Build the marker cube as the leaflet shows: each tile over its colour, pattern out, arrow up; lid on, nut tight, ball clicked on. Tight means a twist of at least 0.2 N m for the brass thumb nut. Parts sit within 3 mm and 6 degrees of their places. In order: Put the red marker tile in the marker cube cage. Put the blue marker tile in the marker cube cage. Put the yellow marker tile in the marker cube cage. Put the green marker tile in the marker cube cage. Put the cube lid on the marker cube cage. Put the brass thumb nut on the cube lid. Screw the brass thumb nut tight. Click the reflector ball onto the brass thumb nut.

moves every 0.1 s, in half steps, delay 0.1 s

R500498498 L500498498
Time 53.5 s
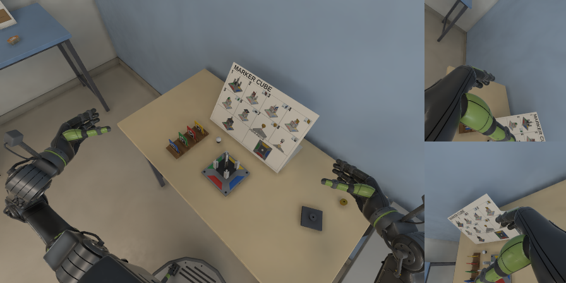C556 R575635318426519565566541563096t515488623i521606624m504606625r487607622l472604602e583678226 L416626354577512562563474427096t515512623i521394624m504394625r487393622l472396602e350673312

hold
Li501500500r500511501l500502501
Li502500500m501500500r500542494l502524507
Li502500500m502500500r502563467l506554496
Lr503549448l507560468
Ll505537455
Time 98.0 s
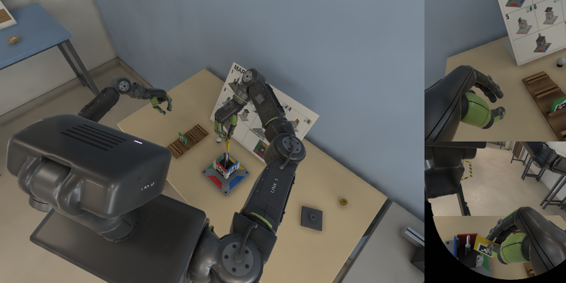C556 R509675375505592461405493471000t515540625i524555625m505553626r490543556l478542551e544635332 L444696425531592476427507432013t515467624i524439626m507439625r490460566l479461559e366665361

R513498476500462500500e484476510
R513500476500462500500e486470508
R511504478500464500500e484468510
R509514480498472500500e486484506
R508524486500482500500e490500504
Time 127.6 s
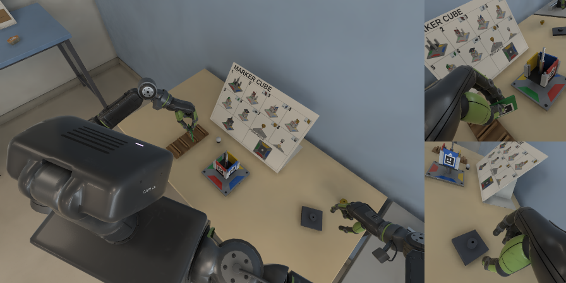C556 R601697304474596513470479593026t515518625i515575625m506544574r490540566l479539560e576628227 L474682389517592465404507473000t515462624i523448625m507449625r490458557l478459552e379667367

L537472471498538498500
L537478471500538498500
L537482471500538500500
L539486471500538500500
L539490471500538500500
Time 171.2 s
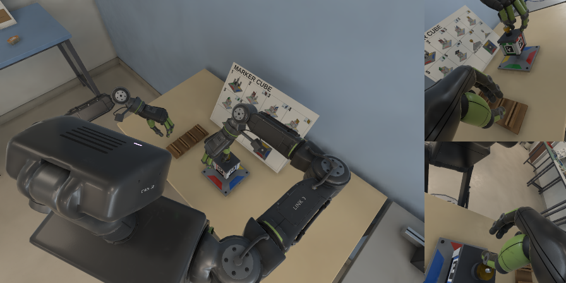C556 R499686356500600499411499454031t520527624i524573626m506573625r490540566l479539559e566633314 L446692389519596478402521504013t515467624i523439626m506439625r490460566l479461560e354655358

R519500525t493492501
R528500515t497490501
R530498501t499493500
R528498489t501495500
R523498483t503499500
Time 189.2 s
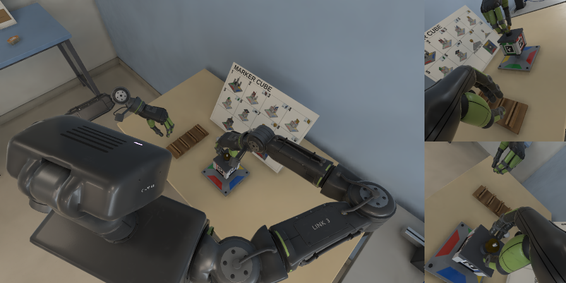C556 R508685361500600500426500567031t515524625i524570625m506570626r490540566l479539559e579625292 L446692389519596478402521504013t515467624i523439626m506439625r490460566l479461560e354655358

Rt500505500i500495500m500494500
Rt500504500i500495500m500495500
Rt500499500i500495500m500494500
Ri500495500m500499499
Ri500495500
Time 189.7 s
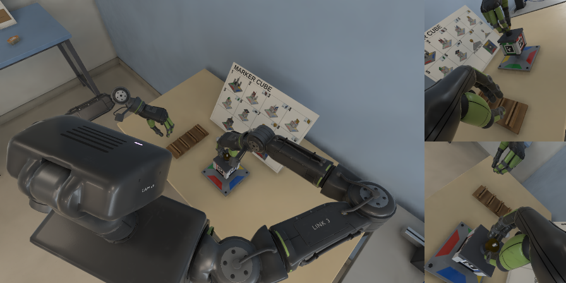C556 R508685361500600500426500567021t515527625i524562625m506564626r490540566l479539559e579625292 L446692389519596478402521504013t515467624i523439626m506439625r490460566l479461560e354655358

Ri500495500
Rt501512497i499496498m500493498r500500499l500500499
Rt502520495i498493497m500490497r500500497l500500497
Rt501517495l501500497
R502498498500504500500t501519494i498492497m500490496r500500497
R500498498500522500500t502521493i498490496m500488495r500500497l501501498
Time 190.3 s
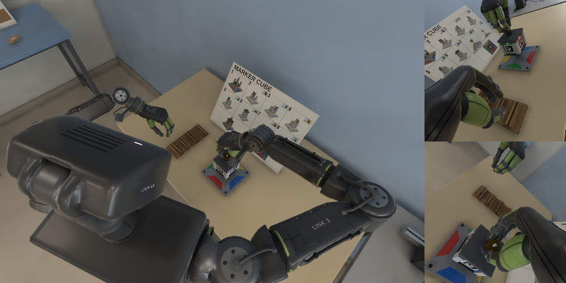C556 R508685361500600500425500567017t515530624i524560625m506563625r490540563l479539557e579625292 L446692389519596478402521504013t515467624i523439626m506439625r490460566l479461560e354655358

R500498498500540498500l500500498
R502498498500548498500r500500497l500500498
R502498498500550498500t505521493i498491497l500500498
R502498498500552498500t507524492i498490497m499485494r500501497l500501498
R504498500502550500500t510526490i497489496m498483493l500501498
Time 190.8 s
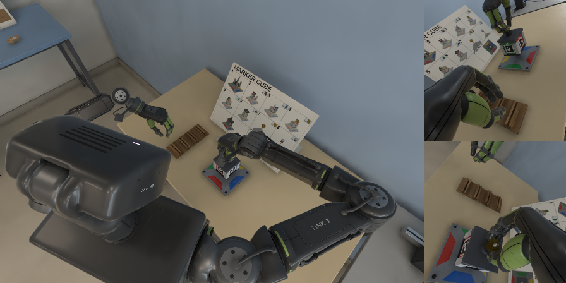C556 R508685361500600499451500587016t510530624i524559625m507564626r490540560l479540554e579625292 L446692389519596478402521504013t515467624i523439626m506439625r490460566l479461560e354655358

R502498498500484500500t512528489m498482492
Rt513528489r500501499l500501499
Rt506527489i498489496m499480491l500501499
Rt501526490r499501499
hold
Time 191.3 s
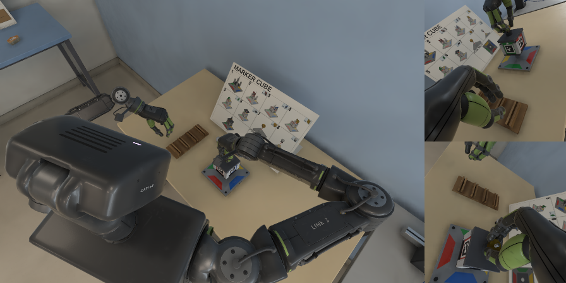C556 R508686360500600500453500588012t519533623i524557624m505563626r490541557l478541551e579626292 L446692389519596478402521504013t515467624i523439626m506439625r490460566l479461560e354655358

R506498498500510500500t500527489r499501499
R506498498500530500500
R506500500500546500500
R508498500500552498500m502480490r500501499
R508498500500554498500
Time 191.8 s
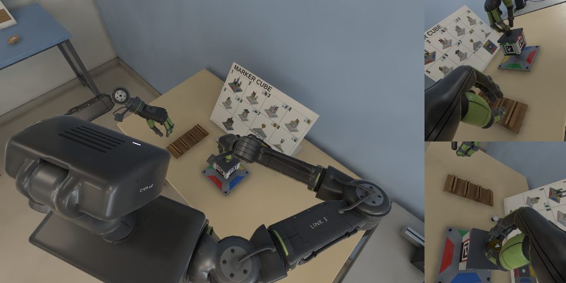C556 R507685360499600500470500595012t515533624i524555624m503564626r489542556l478542551e579627294 L446692389519596478402521504013t515467624i523439626m506439625r490460566l479461560e354655358

R508500500500556498500i498492497m500478489e483506537
R510498500500548498500
R512498500500528498500t508528489i498495498m498476489
hold
R512498498t512528489i498497499m498475488
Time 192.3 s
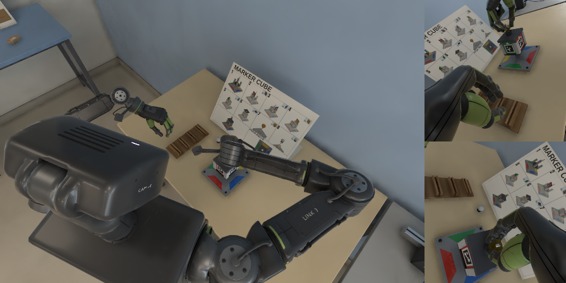C556 R507685361499600501509500600011t509532623i523552623m507566626r490543556l478542551e575630301 L446692389519596478402521504013t515467624i523439626m506439625r490460566l479461560e354655358

hold
R512498498498510498500
R512498498498530498500t512528488i498496498m494474487
R512500498498548498500
R516500496498556498500t502521491m496473485
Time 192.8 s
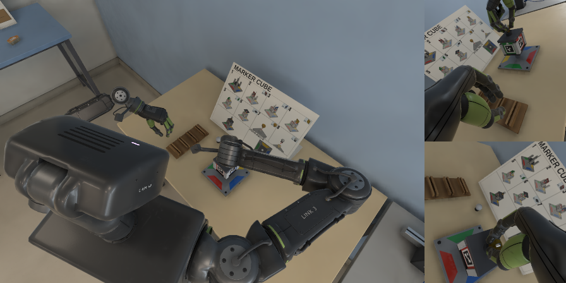C556 R506685361499600501518500598006t519538623i523551623m509566626r490543556l478542551e573630304 L446692389519596478402521504013t515467624i523439626m506439625r490460566l479461560e354655358

R514500488496548498500t495513494i498491496m502481492
R508500484498528498500m502484493
Rt493514494i498488495
hold
hold
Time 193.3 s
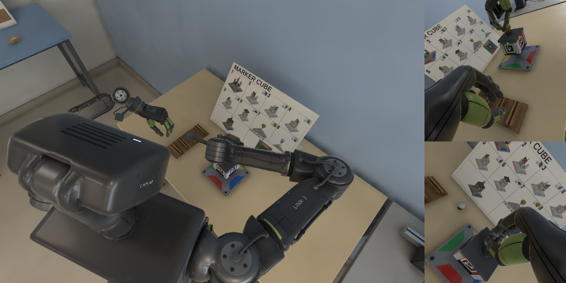C556 R507685362499600502548499588000t526548619i522555625m506561626r490543556l478542551e568632311 L446692389519596478402521504013t515467624i523439626m506439625r490460566l479461560e354655358

Rt493510495i498488495m499484493
Rt492504499i499492497m499487495
R506494486t491499501i500494498m499489496e496488504
R504484488t490496502i500496499m500491497
R504478490498500500500t490494502i499497499m500492497
R502474492500500500500t490493502i499497499m500492497
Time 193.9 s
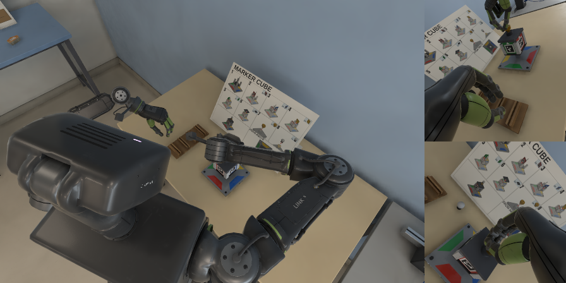C556 R507684362499600501549499587000t526547620i524556625m506562627r490543556l478542551e568631311 L446692389519596478402521504013t515467624i523439626m506439625r490460566l479461560e354655358

R498476494t494496502i500497499m499494498r500500501
R496480500500500500500t497497501r500499502l501500501
R496488502t499498501r500499503l501499502
Rt499500502i500498501m500497501r500498509l501497508
hold
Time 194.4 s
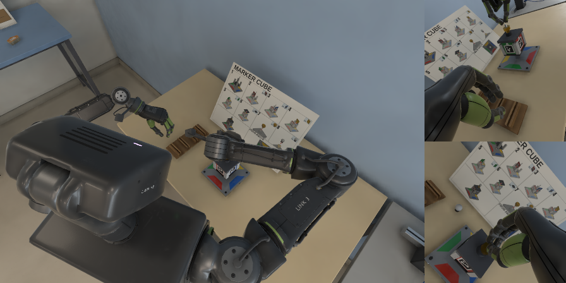C556 R507679362499600502549499587000t516539623i523553624m506554624r490542558l479541552e568628312 L446692389519596478402521504013t515467624i523439626m506439625r490460566l479461560e354655358

Rt499503501i500497501m501497501r500499506
Rt500492500i500510500m500511500
Rt500481500i501520500m500519500
Ri500518500m500519500
Ri500511499
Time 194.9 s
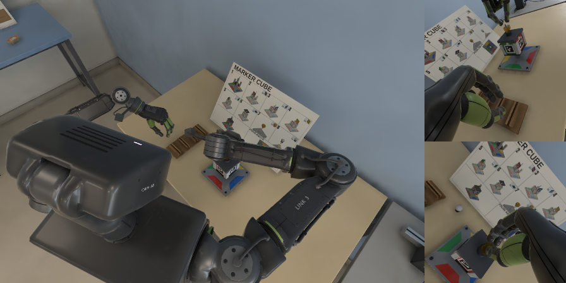C556 R507679362499600502549499587014t515532625i524561626m506562625r490540566l479539559e568628312 L446692389519596478402521504013t515467624i523439626m506439625r490460566l479461560e354655358

hold
Ri500502500
hold
hold
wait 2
R500498498500462500500
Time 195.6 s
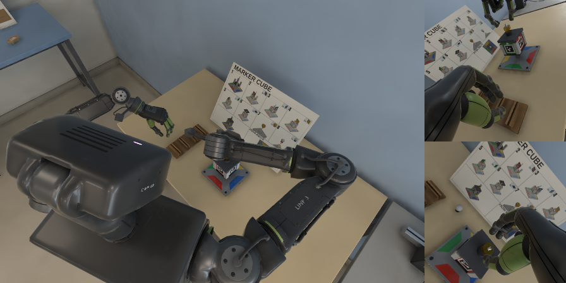C556 R507679362499600502549499587037t515521625i524572626m506573625r490540566l479539559e568628312 L446692389519596478402521504013t515467624i523439626m506439625r490460566l479461560e354655358

R500498498500426502500
R504498496500412502500e554492418
R502498494500408504500
R500498496500408504500
R500498498502412504500e521480457
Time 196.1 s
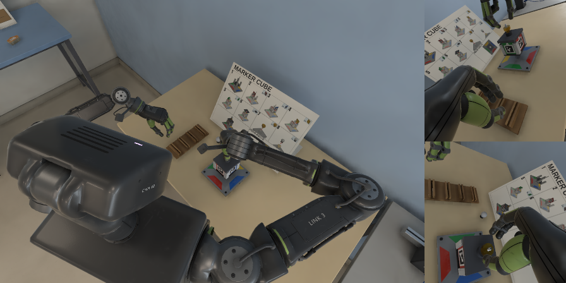C556 R507679361498600500482500598037t515521625i524572626m506573625r490540566l479539559e577627298 L446692389519596478402521504013t515467624i523439626m506439625r490460566l479461560e354655358

R500498500502418504500
R500494502502422504500
R500496500502440504500 L500500498
hold
R500498496502492500500
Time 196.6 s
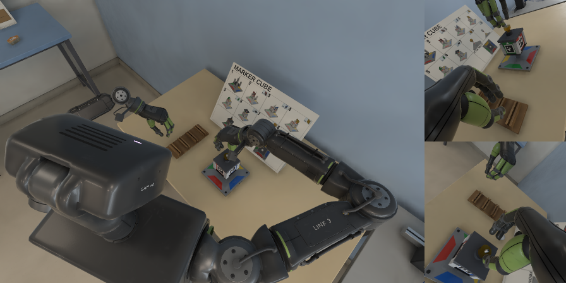C556 R507679362497600499426499568037t515521625i524572626m506573625r490540566l479539559e579624292 L446692389519596478402520504013t515467624i523439626m506439625r490460566l479461560e354655358

hold
R500498498500500500500
hold
R502502496
R508510492500500496500
R508522492500500494500
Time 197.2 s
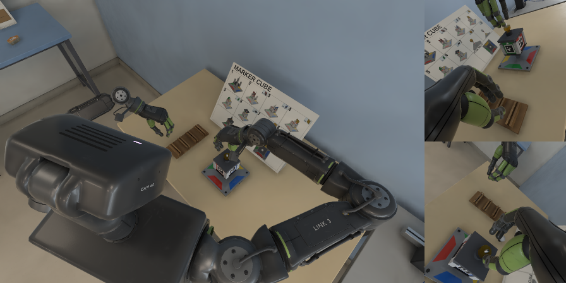C556 R507679362498600500426498567037t515521625i524572626m506573625r490540566l479539559e579625292 L446692389519596478402521504013t515467624i523439626m506439625r490460566l479461560e354655358

R504534494
R500532496e500508502
hold
hold
R500498498
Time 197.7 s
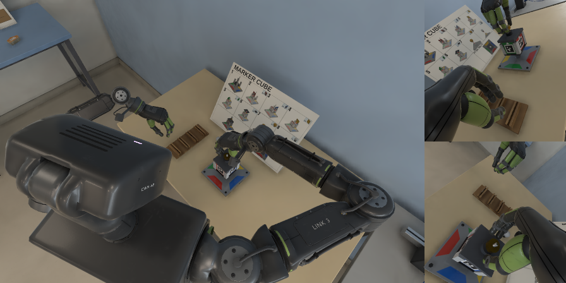C556 R508686361500600499426501567037t515521625i524572626m506573625r490540566l479539559e579626292 L446692389519596478402520504013t515467624i523439626m506439625r490460566l479461560e354655358

hold
Rt500507500i500494500m500495500
hold
Rt500507500i500494500m500495500
Rt500506500i500494500m500495500
Rt500501500i500494500m500495500
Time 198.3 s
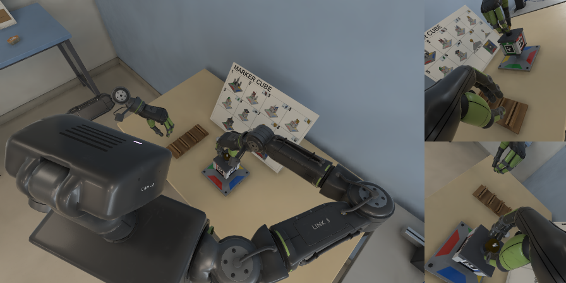C556 R508686361500600499426501567024t515528625i524566626m506567625r490540566l479539559e579626292 L446692389519596478402521504013t515467624i523439626m506439625r490460566l479461560e354655358

Rt500500499i500494500m500495500
Ri500494499m500499499
Rt501509498i499497499m500497499
R502498498t502522494i498493497m499492496r500500498l500501498
Rt502526492i498491497m499489496r500500497l501500497
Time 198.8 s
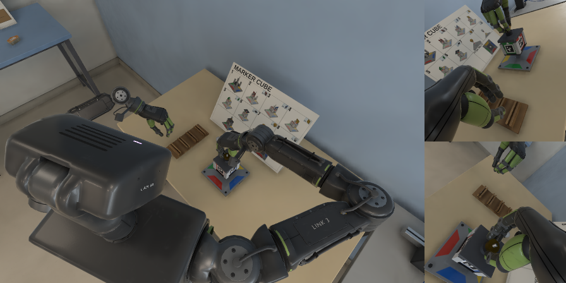C556 R508686361500600499426501567019t515528624i524560626m506564625r490540566l479539559e579626292 L446692389519596478402521504013t515467624i523439626m506439625r490460566l479461560e354655358

R500496498500510500500i498490496r500500497l501500497
R500498500500528500500t502523492i498489496r500500497l501500497
R500498500502540500500t503524492i498488496m500488495r500500497
R500496500502546500500t505526490m500487494r500500497l500500498
R502498502500540498500t507529489i497487495m500486494r500500497l500500498
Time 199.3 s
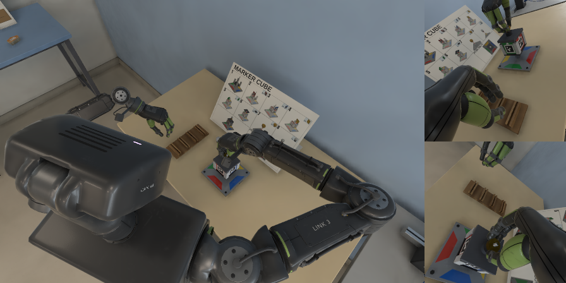C556 R508686361500600500441500581016t512531624i524559625m506564625r490540561l479539555e580626291 L446692389519596478402521504013t515467624i523439626m506439625r490460566l479461560e354655358

R502498502500528498500t509531487i497487494m499484493l500501498
R502496502500518500500r500501497
R502498500500494500500t512531487i497488495l500501499
Rt514531487l500501499
R502498500
